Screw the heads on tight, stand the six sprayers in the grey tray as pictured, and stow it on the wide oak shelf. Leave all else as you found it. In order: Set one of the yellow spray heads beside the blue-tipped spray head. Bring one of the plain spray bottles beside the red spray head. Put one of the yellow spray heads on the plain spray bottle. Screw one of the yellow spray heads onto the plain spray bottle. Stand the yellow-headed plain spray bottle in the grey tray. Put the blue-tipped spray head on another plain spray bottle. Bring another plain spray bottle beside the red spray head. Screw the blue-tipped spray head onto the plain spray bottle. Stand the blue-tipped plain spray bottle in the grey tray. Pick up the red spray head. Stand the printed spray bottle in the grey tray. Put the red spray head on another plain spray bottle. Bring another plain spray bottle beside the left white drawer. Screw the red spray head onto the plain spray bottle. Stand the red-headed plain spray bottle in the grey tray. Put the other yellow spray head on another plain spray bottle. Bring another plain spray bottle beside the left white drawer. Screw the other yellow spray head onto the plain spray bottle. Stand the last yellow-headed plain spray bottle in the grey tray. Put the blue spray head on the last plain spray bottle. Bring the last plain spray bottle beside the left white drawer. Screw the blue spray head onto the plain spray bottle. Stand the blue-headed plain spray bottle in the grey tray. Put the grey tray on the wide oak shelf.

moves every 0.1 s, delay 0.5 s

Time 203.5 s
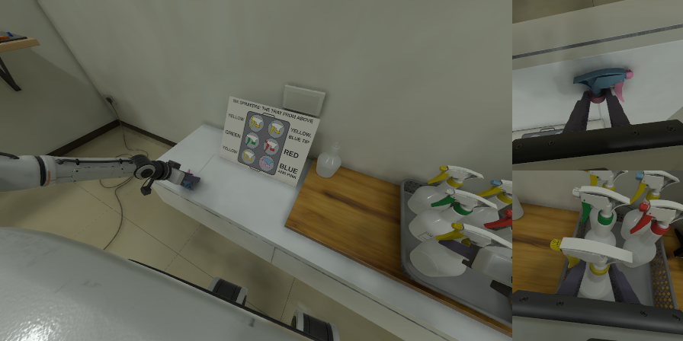C547 R636621288533573560587500452049e630537184 L432655376529582549414500551032e382553292

R485479481499503503500 L536481492489484489500
R483488487499506506500 L545479490487480486500
R477501496498512510500 L550478490486476485500
R471512504496517513500 L552478489485475485500
R469516514496516513500 L552477488484475485500
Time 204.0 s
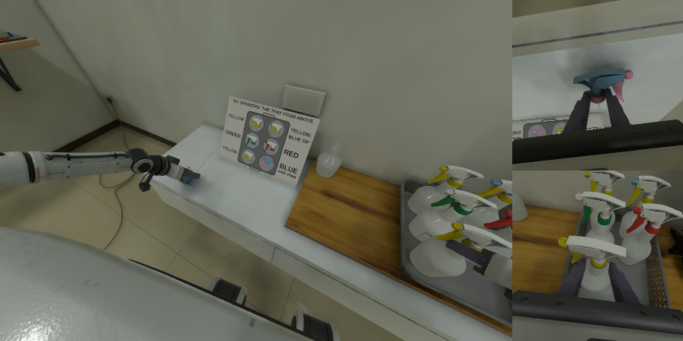C547 R632613282533573560587500452049e628523181 L436647374530583548410507543032e380550291

R469513522497511510500 L551476487483475485500
R470508533498505505500 L551474485483475485500e519501519
R471502545499499501500 L552472483482475485500e518498518
R471497551500493498500 L550469480481476484500
R473493554501490496500 L548466477479477483500
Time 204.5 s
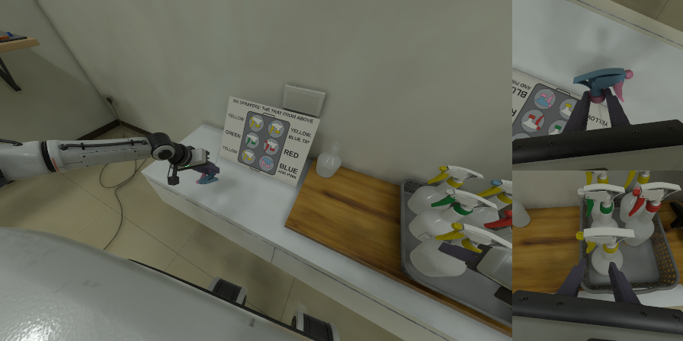C547 R618614282531582549573513433049e630539184 L463635368533586538408538495032e386552298

R475492555502488494500 L542461473478479482500
R476491555503486493500e484511548 L535457469477482481500
R477489554503486493500 L525454468477484479500
R477489555503487494500 L517453469477486478500
R477490556504487495500 L510453471477487477500
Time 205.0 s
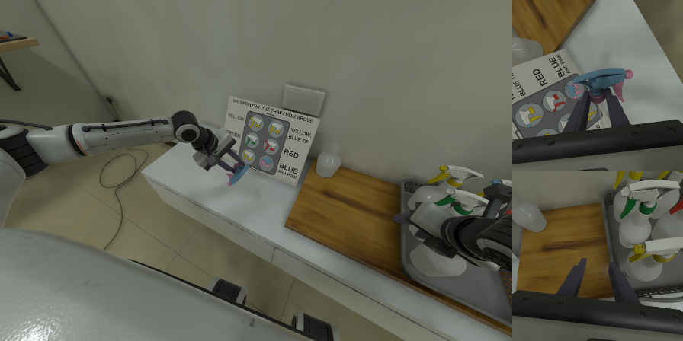C547 R603615306527583548575513435049e623576211 L491618358544586525436549441032e395552306

R478490555505488495500 L504453472477488476500
R479490554505489495500 L500457475478491478500
R479490554505490496500 L498463479481494481500
R482492549505491497500 L497473485486496486500
R486494542504493498500e485491523 L497482490490497490500
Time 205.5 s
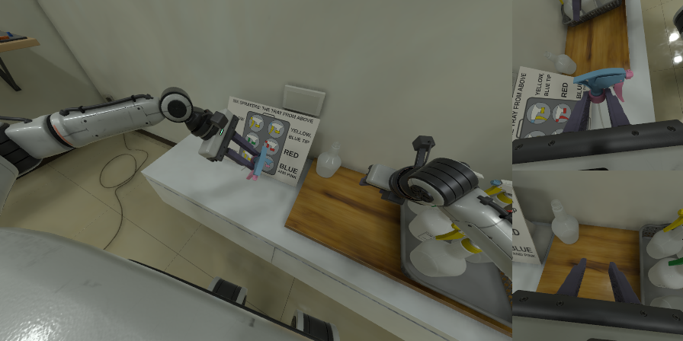C547 R590609337524578558590505457049e613580237 L503593341570571507476532408032e390549302

R493502533503495499500 L499489494494499494500
R499509525 L499493496496499496500
R502512517 L499494497497499497500
R502510511 L499495497497500498500
R503507505 L500497498498500499500
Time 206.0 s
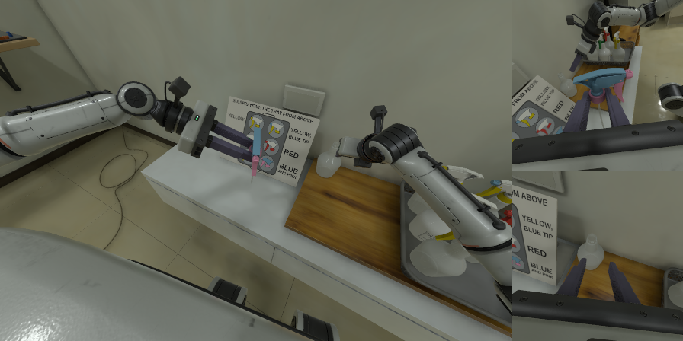C547 R580604364518572567596500473049e602576255 L502575331588547497494505400032e380547292

hold
R500501500
hold
hold
hold
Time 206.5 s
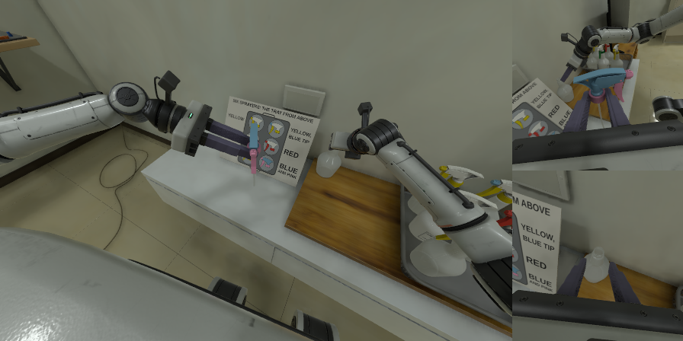C547 R580609373517571568597500475049e598576259 L502572329590543496495500400032e379547290

R501503504501500500518
R502507508
R503513514500499500500
R504516519
R504518519
R503516516
R503513513
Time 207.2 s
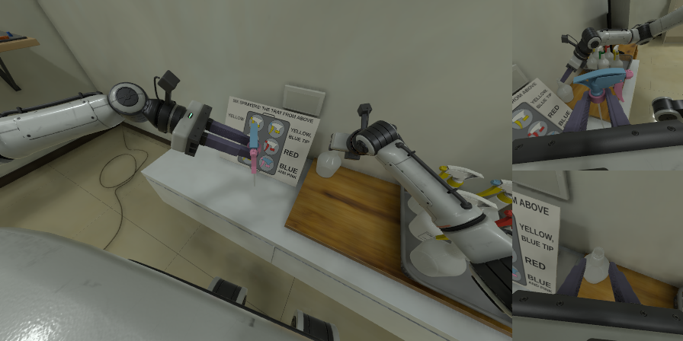C547 R580610374517570569597500475049e597576260 L502572329590543496496500400032e379547290

R502510510
R502507507
R501504504
R501502502
hold
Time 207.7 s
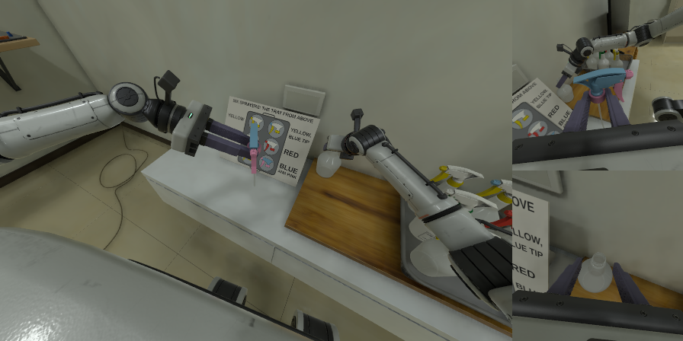C547 R582619383517571569597500476067e590575265 L502572329590543496496500400032e379547290

hold
hold
hold
R500500500500500500464
hold
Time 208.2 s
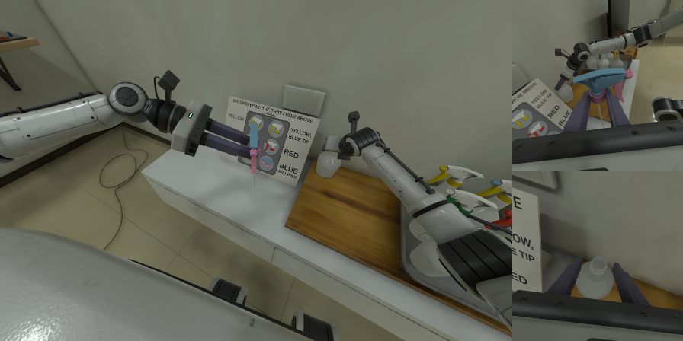C547 R583622386517571569597500476067e588575266 L502572329590543496495500400032e379547290

hold
hold
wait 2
R500498500
R500490500500500500493
R499481498500500500504
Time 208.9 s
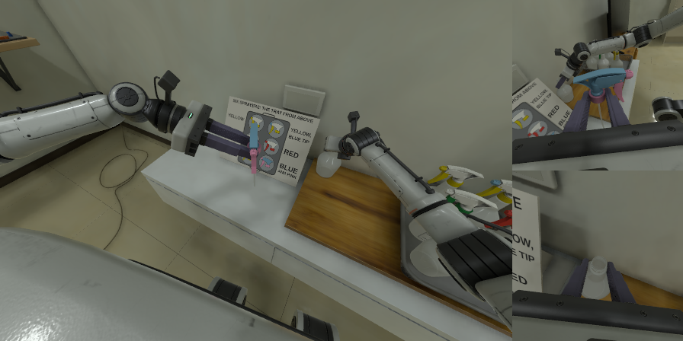C547 R583622386517570569597500476037e588575266 L502572329590543496495500400032e379547290

R493480489500499500500
R485485479500497500500e517503488
R474492466500496500500
R464497456500494500500
R458500452500494500500
R454502453499494500500
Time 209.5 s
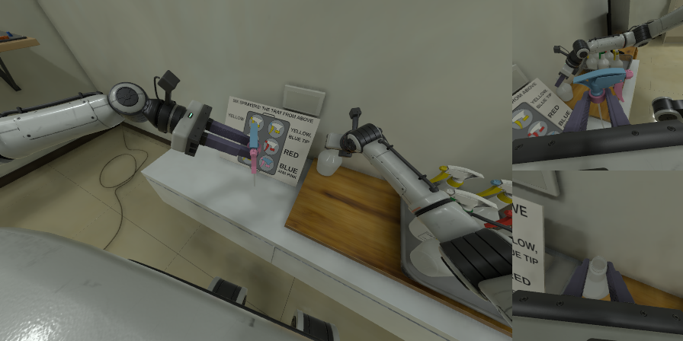C547 R583616385516570569597500476037e591574265 L502572329590543496495500400032e379547290

R450505456499493500500e501513487
R448506459499492500500
R446508462499491500500
R445509464500491500500
R448509468500491500500
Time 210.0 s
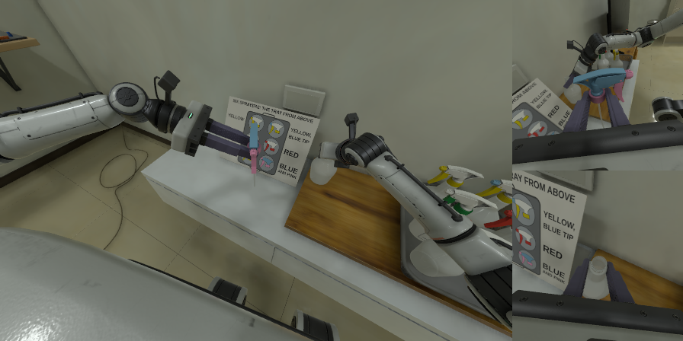C547 R565613364510570571599500486037e598582254 L502572329590543496495500400032e379547290

R451508471500490501500e487510500
R458509475499491501500e489508500
R465510480500493500500e488508499
R476514487500495500500
R487517492
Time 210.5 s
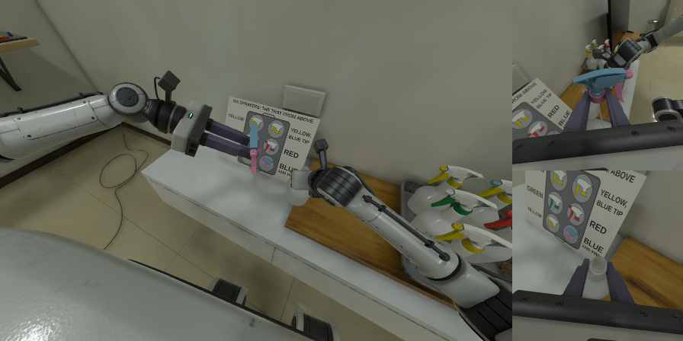C547 R536617343500570571600500501037e593590251 L502572329590543496495500400032e379547290

R495516497
R498513499500499500500
R500507500
hold
hold
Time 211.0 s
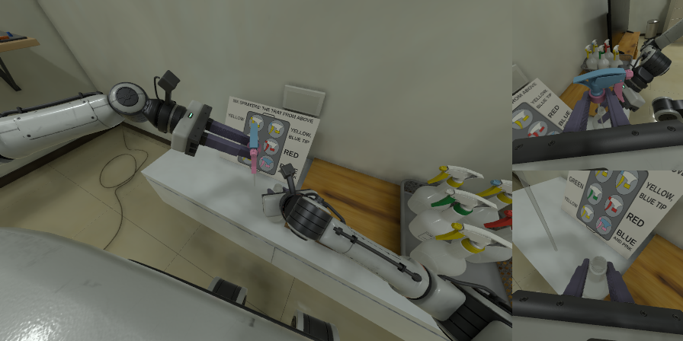C547 R517623332490570571599500514037e587594249 L502572329590543496495500400032e379547290

R501501500499500500540
R501501500500500500540
R500500500500500500540
R500500500500500500540
R500500500500500500540
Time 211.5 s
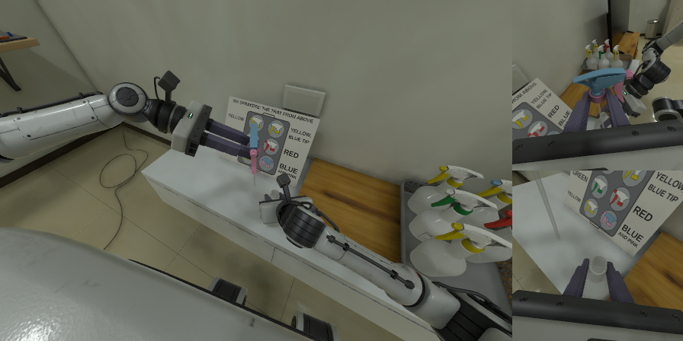C547 R516627332489570571599500515037e587595248 L502572329590543496495500400032e379547290

R500500500500501500540
R500500500500500500538
hold
hold
hold
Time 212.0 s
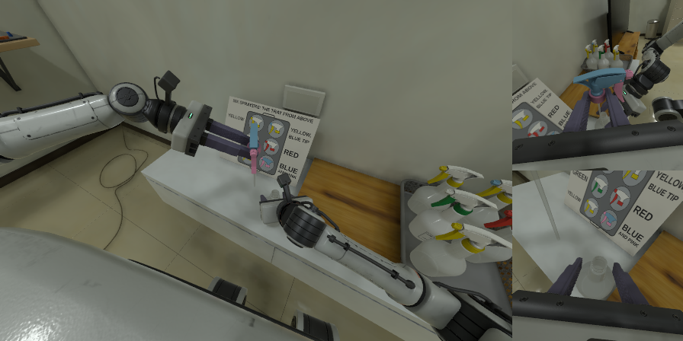C547 R516627332489570570599500515077e587595248 L502572329590543496495500400032e379547290

R500502500 L502500500
R500506500502500500500 L507500500
R500512500504501500500 L513500500e508502510
R500517501506501501500 L519501501499500500500e511504514
R501520501507500501500 L522501501498500499500e513503516
R501521500507499501500 L523501501e514504516
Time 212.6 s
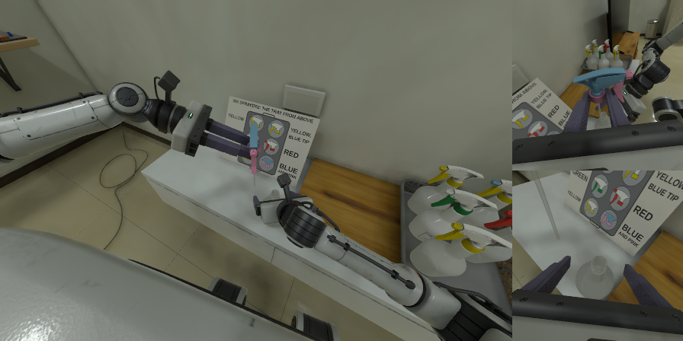C547 R516627332489570570599500515115e587596248 L502572329590543496496500400032e379547290

R500519500507500501500 L520500501499500500500e513505514
R500515500506500501500 L516500500
R500511499504500501500 L512500500499500500500
R500508499502500501500 L509500501
R500504500 L505500501
